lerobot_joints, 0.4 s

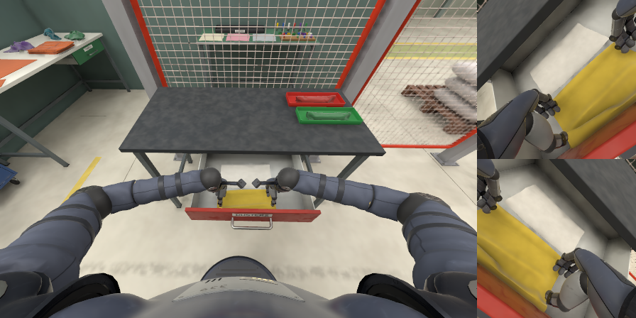R joints 47 43 -81 109 38 -73 66, 420 -143 772, -35 -3 -94, 93 8 -35, 41, tips 15 19 124, 21 75 125, 4 75 125, -13 75 122, -28 77 109. L joints 48 32 -83 106 36 -79 70, 419 74 772, -35 4 -94, -93 9 35, 41, tips 15 -19 124, 21 -74 125, 4 -75 125, -13 -75 122, -28 -76 109. Torso joints 726. Base. Head 0 52. Camera 125 0 1431, 62 0 -79, 0 -100 0
{"right_j1.pos": 46.7, "right_j2.pos": 42.9, "right_j3.pos": -81.3, "right_j4.pos": 109.4, "right_j5.pos": 37.8, "right_j6.pos": -73.1, "right_j7.pos": 65.9, "right_grip.pos": 42, "right_thumb_x.pos": 15.2, "right_thumb_y.pos": 19.1, "right_thumb_z.pos": 124.0, "right_index_x.pos": 21.0, "right_index_y.pos": 74.6, "right_index_z.pos": 125.1, "right_middle_x.pos": 3.7, "right_middle_y.pos": 74.6, "right_middle_z.pos": 125.1, "right_ring_x.pos": -12.8, "right_ring_y.pos": 74.7, "right_ring_z.pos": 121.8, "right_little_x.pos": -27.7, "right_little_y.pos": 77.0, "right_little_z.pos": 109.4, "left_j1.pos": 47.9, "left_j2.pos": 31.7, "left_j3.pos": -82.9, "left_j4.pos": 105.6, "left_j5.pos": 35.7, "left_j6.pos": -78.7, "left_j7.pos": 70.3, "left_grip.pos": 43, "left_thumb_x.pos": 15.3, "left_thumb_y.pos": -18.7, "left_thumb_z.pos": 124.0, "left_index_x.pos": 21.2, "left_index_y.pos": -74.5, "left_index_z.pos": 125.3, "left_middle_x.pos": 4.4, "left_middle_y.pos": -74.6, "left_middle_z.pos": 125.1, "left_ring_x.pos": -12.7, "left_ring_y.pos": -74.8, "left_ring_z.pos": 121.7, "left_little_x.pos": -28.0, "left_little_y.pos": -76.4, "left_little_z.pos": 109.1, "t1.pos": 726.3, "forward.pos": 0.0, "left.pos": 0.0, "turn_left.pos": 0.0, "pan.pos": 0.0, "tilt.pos": 51.9}

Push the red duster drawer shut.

{"right_j1.pos": 47.9, "right_j2.pos": 43.9, "right_j3.pos": -80.2, "right_j4.pos": 112.1, "right_j5.pos": 37.0, "right_j6.pos": -74.6, "right_j7.pos": 66.6, "right_grip.pos": 43, "right_thumb_x.pos": 15.5, "right_thumb_y.pos": 18.5, "right_thumb_z.pos": 123.7, "right_index_x.pos": 20.9, "right_index_y.pos": 75.3, "right_index_z.pos": 125.2, "right_middle_x.pos": 3.9, "right_middle_y.pos": 74.6, "right_middle_z.pos": 124.8, "right_ring_x.pos": -13.1, "right_ring_y.pos": 74.3, "right_ring_z.pos": 122.1, "right_little_x.pos": -27.7, "right_little_y.pos": 77.1, "right_little_z.pos": 109.4, "left_j1.pos": 49.0, "left_j2.pos": 32.6, "left_j3.pos": -81.9, "left_j4.pos": 108.3, "left_j5.pos": 34.4, "left_j6.pos": -80.0, "left_j7.pos": 71.1, "left_grip.pos": 43, "left_thumb_x.pos": 15.2, "left_thumb_y.pos": -18.5, "left_thumb_z.pos": 124.2, "left_index_x.pos": 21.2, "left_index_y.pos": -74.4, "left_index_z.pos": 125.3, "left_middle_x.pos": 4.1, "left_middle_y.pos": -75.3, "left_middle_z.pos": 125.2, "left_ring_x.pos": -12.6, "left_ring_y.pos": -75.2, "left_ring_z.pos": 122.0, "left_little_x.pos": -28.0, "left_little_y.pos": -76.2, "left_little_z.pos": 109.4, "t1.pos": 726.3, "forward.pos": 0.0, "left.pos": 0.0, "turn_left.pos": 0.0, "pan.pos": 0.0, "tilt.pos": 51.9}
